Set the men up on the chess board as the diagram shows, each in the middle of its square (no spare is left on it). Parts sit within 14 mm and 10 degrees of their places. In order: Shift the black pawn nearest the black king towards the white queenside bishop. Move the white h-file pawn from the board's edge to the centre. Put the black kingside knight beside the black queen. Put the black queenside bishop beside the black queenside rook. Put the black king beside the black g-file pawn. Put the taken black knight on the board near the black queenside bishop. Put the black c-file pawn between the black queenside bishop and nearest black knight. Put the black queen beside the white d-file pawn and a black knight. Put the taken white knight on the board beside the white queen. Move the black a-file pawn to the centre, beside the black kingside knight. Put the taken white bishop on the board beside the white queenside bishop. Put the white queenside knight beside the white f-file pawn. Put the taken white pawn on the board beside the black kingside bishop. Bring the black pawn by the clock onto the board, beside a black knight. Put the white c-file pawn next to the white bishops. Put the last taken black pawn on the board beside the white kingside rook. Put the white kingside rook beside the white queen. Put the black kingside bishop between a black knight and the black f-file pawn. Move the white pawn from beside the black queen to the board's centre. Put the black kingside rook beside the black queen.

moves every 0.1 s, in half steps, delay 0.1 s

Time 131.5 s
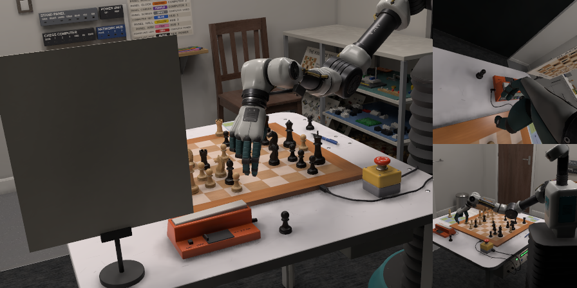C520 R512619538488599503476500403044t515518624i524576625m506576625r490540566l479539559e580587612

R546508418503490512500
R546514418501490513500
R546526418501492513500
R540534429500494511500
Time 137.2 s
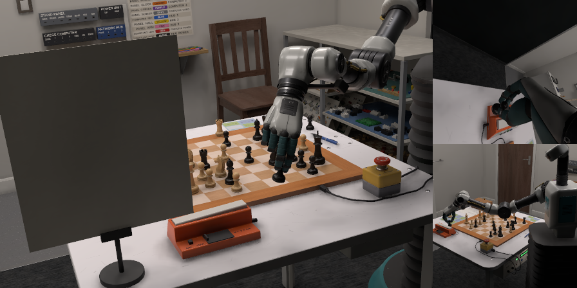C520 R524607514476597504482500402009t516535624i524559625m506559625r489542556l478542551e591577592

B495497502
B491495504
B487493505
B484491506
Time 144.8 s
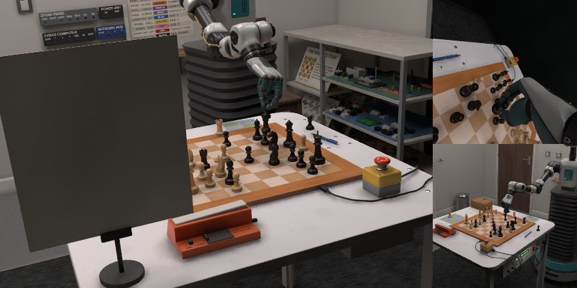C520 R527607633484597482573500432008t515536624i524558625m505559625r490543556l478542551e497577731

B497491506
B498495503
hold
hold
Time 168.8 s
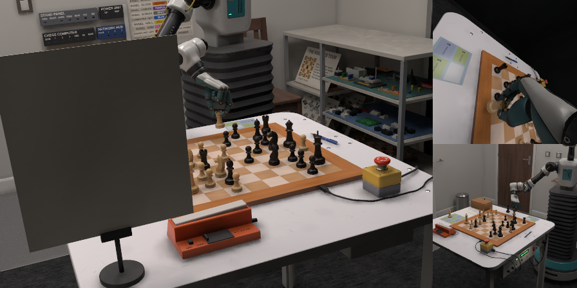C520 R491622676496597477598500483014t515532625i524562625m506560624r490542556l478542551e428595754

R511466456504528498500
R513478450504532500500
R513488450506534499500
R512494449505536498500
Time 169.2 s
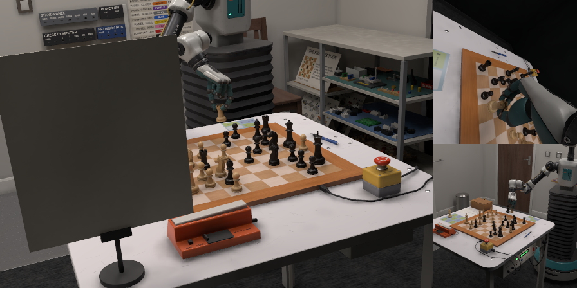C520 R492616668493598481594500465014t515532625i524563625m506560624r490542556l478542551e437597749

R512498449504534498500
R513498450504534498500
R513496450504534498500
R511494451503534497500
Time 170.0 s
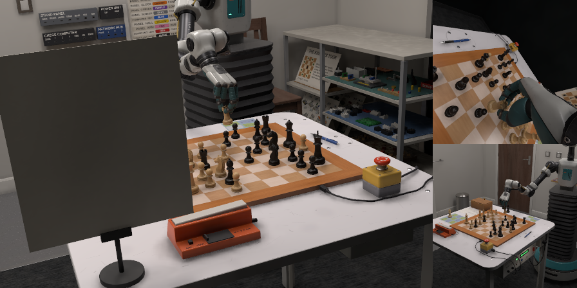C520 R496611647491599492567501426014t515532625i524563625m506560624r490542556l478542551e464594738

hold
hold
Rt502508498m500498500r500501500 B500498503
B500491510
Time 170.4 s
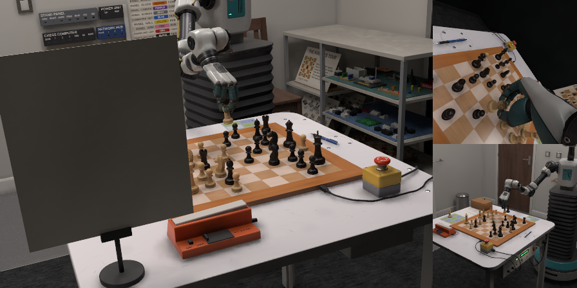C520 R496611647491599492566500425014t515532625i524563625m506560624r490542556l478542551e464594738

B500483519
B500474529
B501466539
B502459546
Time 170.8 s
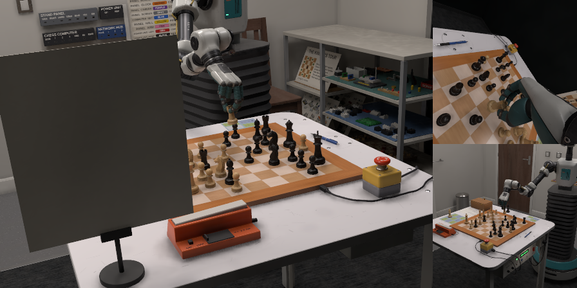C520 R501611643491599491570500429014t515532625i524563625m506560625r490543556l478542551e463594732

B502454553
B502451557
B502450558
B502450558
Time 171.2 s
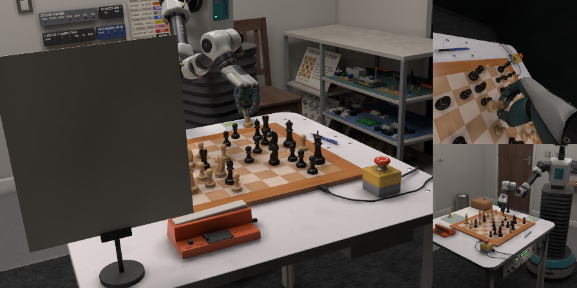C520 R513611633492599490580500440014t515532625i524563625m506560625r490543556l478542551e462594716

B502451557
B502454553
B502459547
B501467538
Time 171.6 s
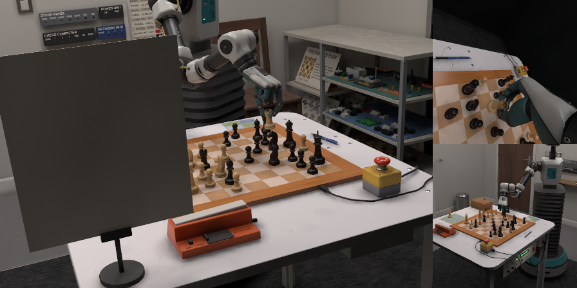C520 R531611624494599489590500456014t515532625i524563625m506560625r490543556l478542551e466594694

B500474530
B500482521
B500491510
hold
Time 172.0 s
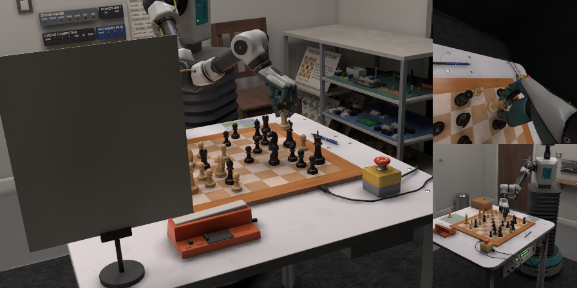C520 R538611622495599489593500464014t515532625i524563625m506560625r490543556l478542551e468594688

hold
hold
hold
hold
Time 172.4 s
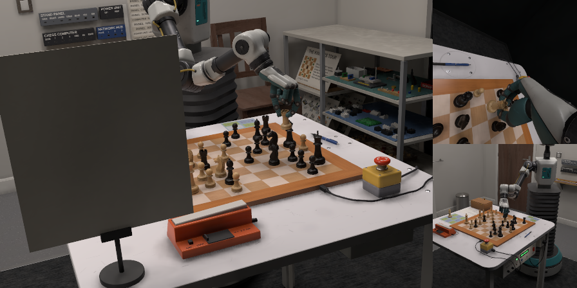C520 R539611622495599488593500464014t515532625i524563625m506560625r490543556l478542551e468594688

hold
R488500497500508500500
R473500493498516501500
R457500487498524501500
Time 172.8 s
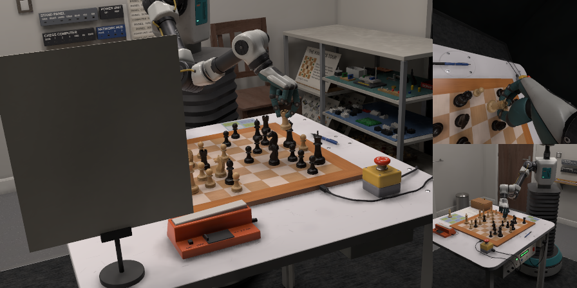C520 R537611621495599489592500460014t515532625i524563625m506560625r490543556l478542551e465595687

R446500483498530501500
R437500478496534502500
R435500479496536502500
R435500477496536502500
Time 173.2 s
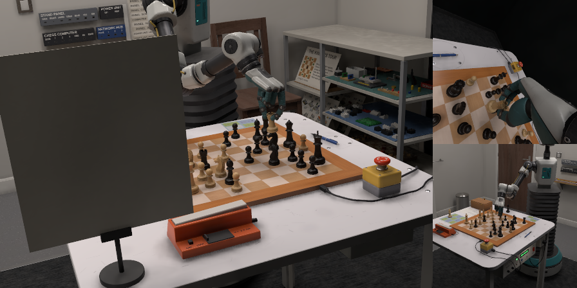C520 R526611617492599488582500443014t515532625i524563625m506560625r490543556l478542551e458596686

R432500476497538503500
R433500478499538503500
R435500477499538503500
R435500477497538503500
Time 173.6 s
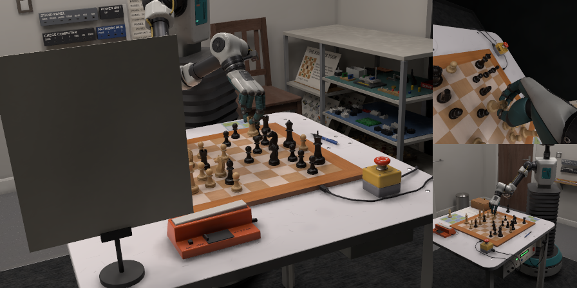C520 R510611611487599490560500420014t515532625i524563625m506560625r490543556l478542551e445595684

R435502477497536503500
R434500475499536503500
R432500476500538504500
R432500476500538504500
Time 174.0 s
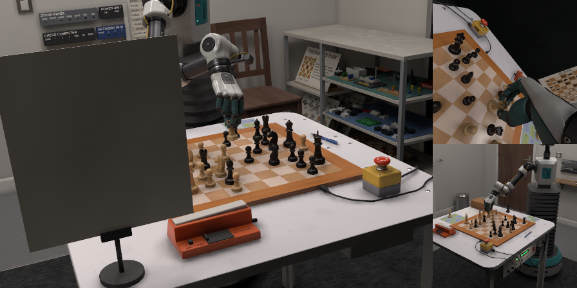C520 R497611606483598493539500408014t515532625i524563625m506560625r490543556l478542551e439593682

R434502475500538504500
R434502475497538503500
R432502476497538503500
R432506476500536504500
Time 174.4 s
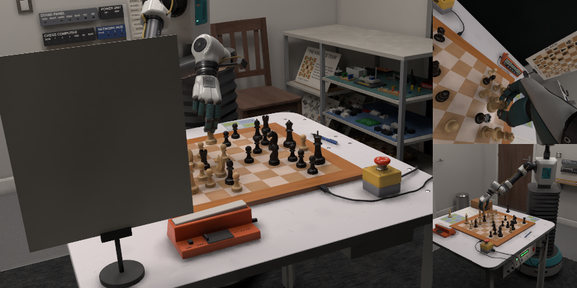C520 R480611600479598498507500400014t515532625i524563625m506560625r490543556l478542551e432588679

R434514475500536504500
R434532475500538504500
R437550478502536504500
R453564484501528502500
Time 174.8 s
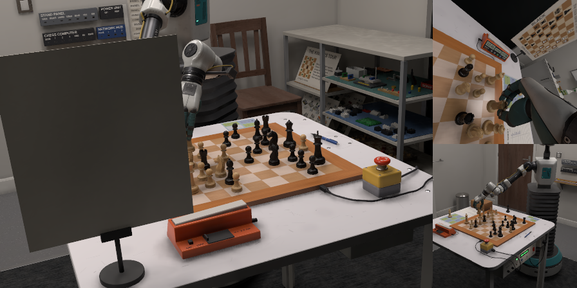C520 R465616595477597505480500402014t515532625i524563625m506560625r490543556l478542551e431587678

R470568492499516503500
R486558498499508503500
R496538500
R500522500
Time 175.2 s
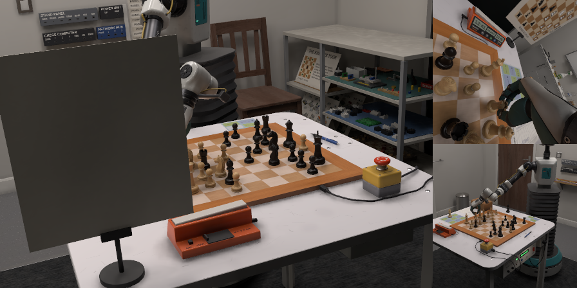C520 R460628593477597508469501405014t515532625i524563625m506560625r490543556l478542551e433590680

R499516503
hold
hold
hold
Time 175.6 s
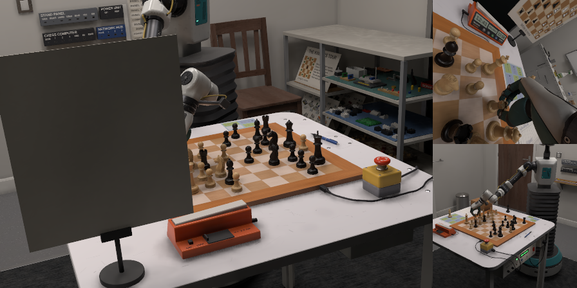C520 R460632593477597508469500405014t515533624i524562625m506560625r490543556l478542551e434591681

R501504502t501504499i500497499
Rt500499500i500499500m500499500
R499504503t500498500i500502500m500502500
Rt500496500i500504500m500505500
Rt500490500i500511500m500511500r500499502l500499501
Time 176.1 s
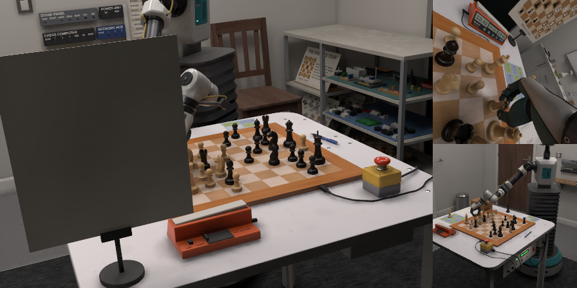C520 R459632593477597508469500405016t515531625i524564625m506560625r490543556l478542551e434591681

Ri500509500m500510501r500497503l501497503
Ri500505500r500498506l500499504
R502498499t500496499i500502500m500505500r500499504l500499503
R504486498t500495500i500504500m500506500r500500503l500500506
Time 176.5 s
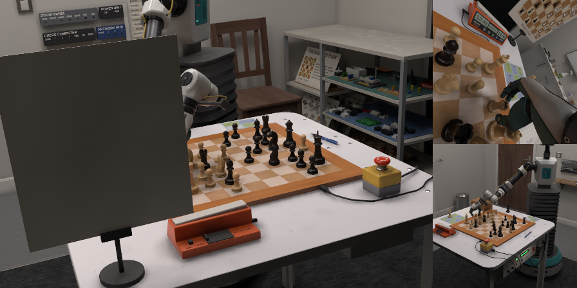C520 R459632593477597508469500405035t515522625i524573625m506571625r490540560l478540554e434591681

R508472499499500498500r500500502
R522460495498494495500r500500502
R538456487497490493500r500500502
R558466478498484490500m500501500r500500502
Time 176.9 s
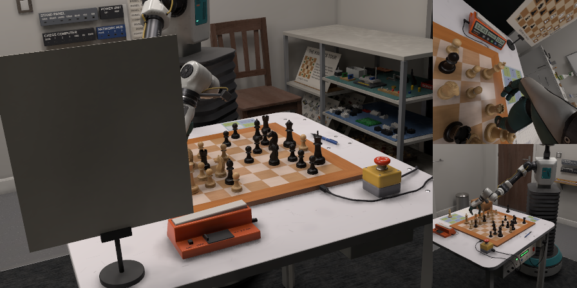C520 R463625591479598506471500404044t515517625i524576625m506576625r490540563l478540559e435589680

R575478471498480486500r500500502
R580488468497478484500r500500502
R580496468497478484500
R582500467497478484500
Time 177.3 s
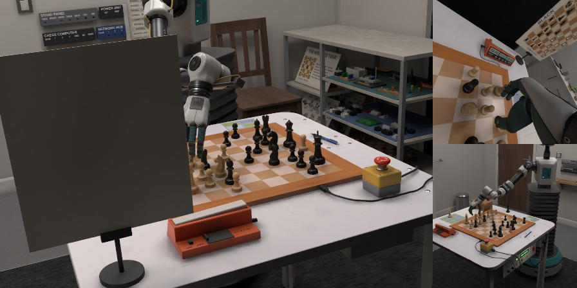C520 R479621584488599502486501401045t515517625i524577625m506577625r490540566l478540559e446587677

R578500469497478484500
R562500476497482488500
R539500484499488492500
R523500492498494495500
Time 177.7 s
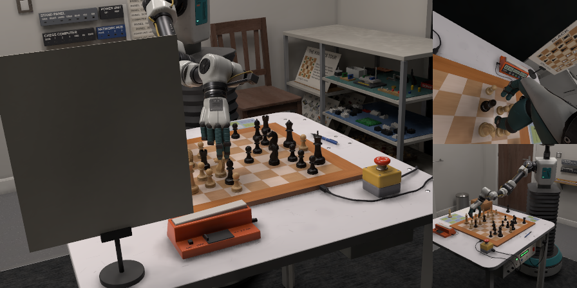C520 R495621578498600501501501400045t515517625i524577625m506577625r490540566l478540559e462582675

R514500496498496496500
R506500499
hold
hold
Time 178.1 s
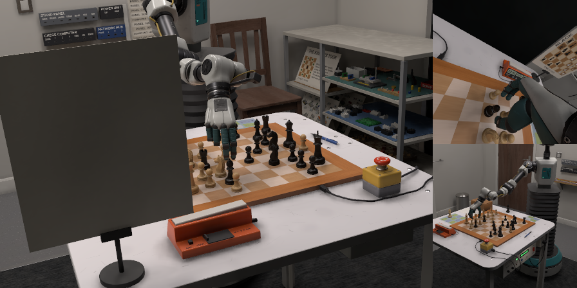C520 R497621577500600500503500400045t515517625i524577625m506577625r490540566l478540559e463580675

R499520503t500506500i499495500m500495500
R499536503
R501542502m500495500
R501534502t500505500i500496500m500495500
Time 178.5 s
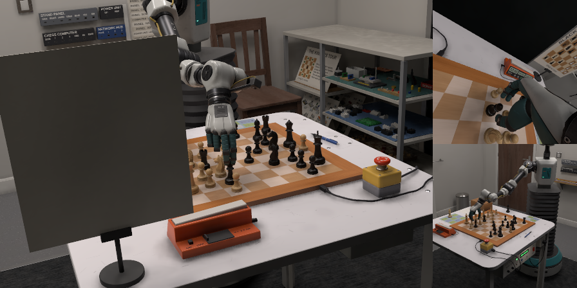C520 R496626577500600500502500400036t515522625i523572625m506573625r490540566l478540559e464581675

R499524503t500505500i500496500m500495500
R499512503t500505500i500496500m500495500
R499506503t500505500i500496500m500495500
R499504503t500505500i500496500m500495500
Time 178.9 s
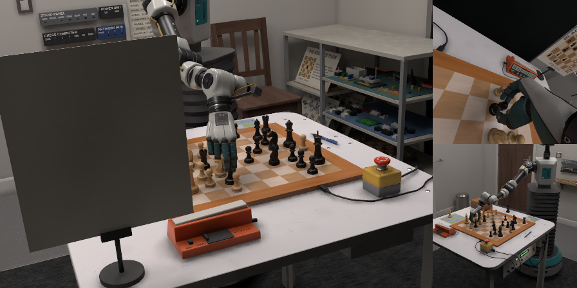C520 R497630577500600500503500400026t515527625i523568625m506567625r490540566l478540559e465581676

Rt500505500i500496500m500495500
Rt500505500i500496500m500495500
R501502502t500505500i500496500m500495500
Rt500503500i500496500m500495500
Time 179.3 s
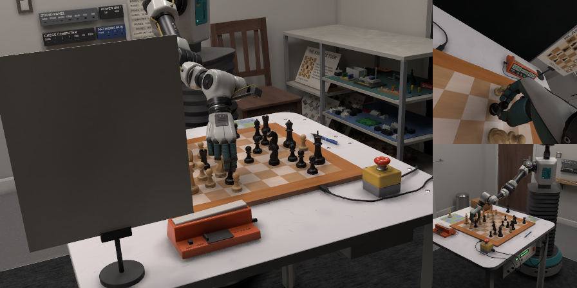C520 R497631577500600500502500400015t515532625i523563625m506561626r490540566l478540559e465581676

R499500503t500500499i500495500m500500499
R499500503t500505499i500499500m500498499
R499498503t501511497i500498499m500496498r500500499l501500499
R501494502r500500497l501500497
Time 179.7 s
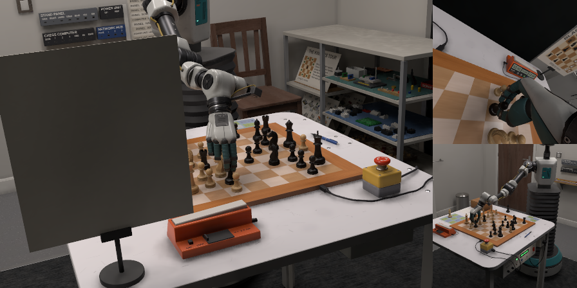C520 R497631577500600500502500400012t515533625i524561626m506560625r490540566l478540559e465581676

R499486503i499497499
R499478503i499496499m500496499r500500497
R498476501t500507498i499495498m500495498r500500497l500500498
R500480500l500500498
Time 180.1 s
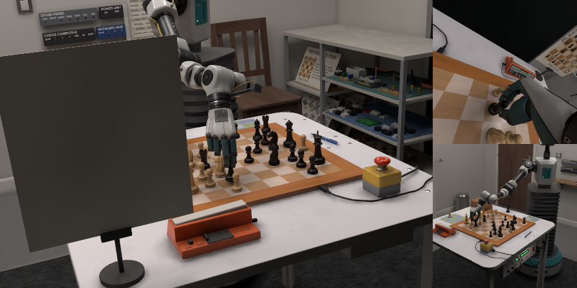C520 R496627577500600500502500400009t515536624i524561625m506559625r490540562l479540556e464581676

R501488502r500500497l500501498
hold
Rr500501497l500501498
hold
R501498502
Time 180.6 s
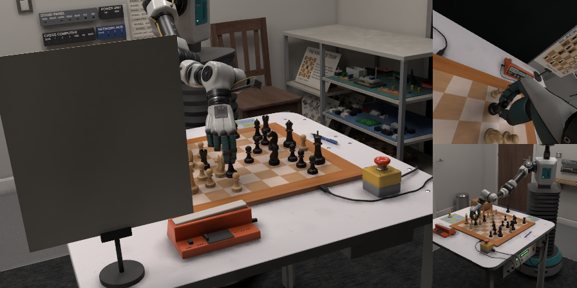C520 R496625576500600500502500400009t515536624i524560625m506559625r490541558l478541553e464581675

R502482505r499501498l500501498
R508462512500502500500
R519448527500506500500
R535446543500510500500r500502499
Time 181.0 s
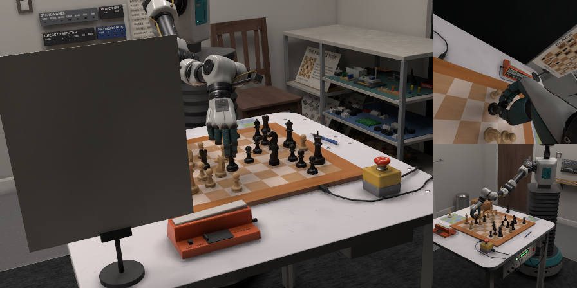C520 R498618579500600500500500400009t515536624i524560625m506559625r490542556l478542551e463582676

R550454561500512500500
R559468572501514502500t500510497m500494497
R565482580501516502500t500511496i499495498
R567490579500518500500i499495499m500493497
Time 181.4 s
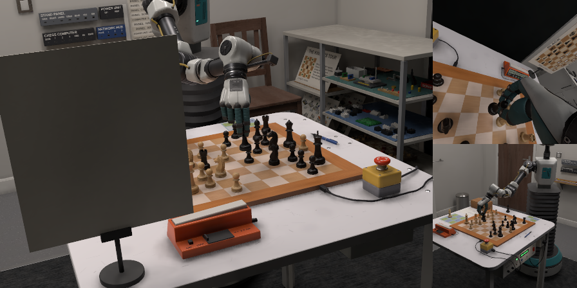C520 R509611591499600500492500400009t515536624i524560625m506559625r490543556l478542551e467586680

R568498581500518500500
R567502579501516502500
R565508580501516502500i499494498m499493497
R564516578501516502500
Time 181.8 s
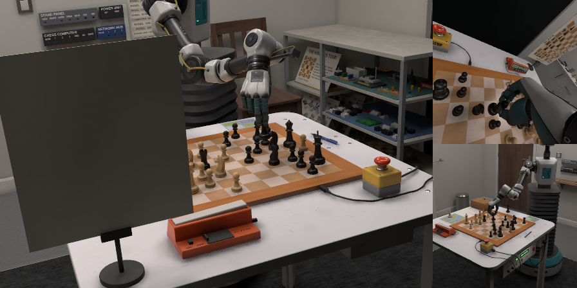C520 R523611608499600500479499402008t515537624i524560625m507559625r490543556l478542551e478590689

R559532572501516502500t501509497i499495498m499494497
R550548563500512500500t501508498i499496499
R532564541500508500500t501507498i499497499m500496498
R509570516
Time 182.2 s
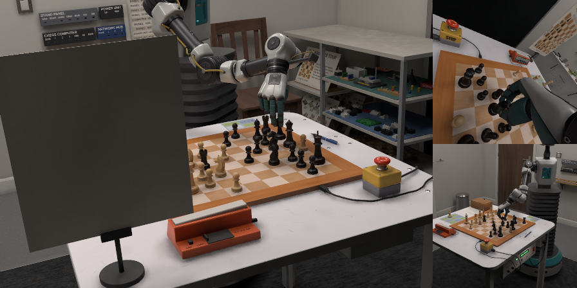C520 R536621622498600500468499405008t515536624i523560625m506558625r490543556l478542551e489594702

R499558503
R499538503t500507498
R501520502
R499514503
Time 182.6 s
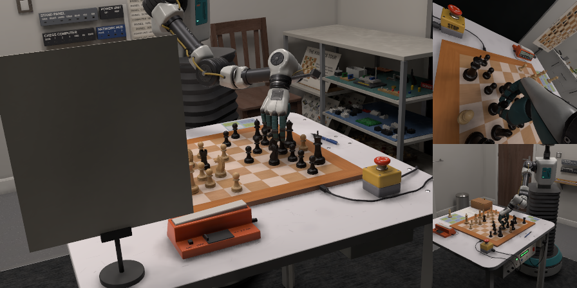C520 R536630623498600500468499405008t515536624i523560625m506558625r490543556l478542551e489595703

hold
hold
R499506503t500506498
Rt500502500i500499500m500499500
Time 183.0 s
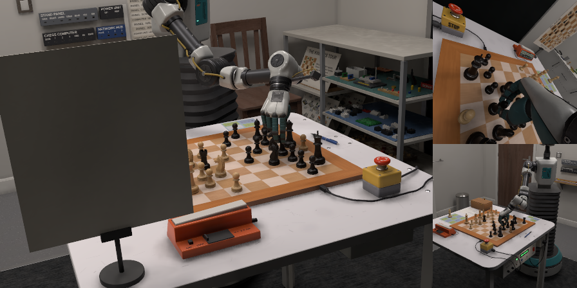C520 R536630623498600500468499405008t515536624i523560625m506558625r490543556l478542551e488595703

Rt500499500i500501500m500501500
Rt500497500i500504500m500504500
Rt500495500i500506500m500506500
Rt500488499i500512500m500513500r500498504l501498502
